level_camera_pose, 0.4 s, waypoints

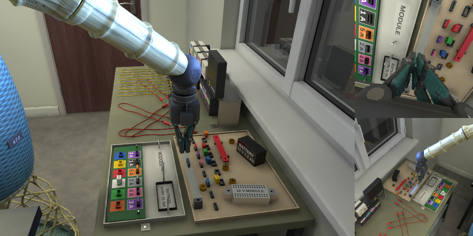R 20 504 690, 1 100 0, 99 -1 15, 4. Base. Camera 620, 0 51 86, 100 0 0
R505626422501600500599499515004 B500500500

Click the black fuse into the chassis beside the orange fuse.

R475628430500600500599500514000
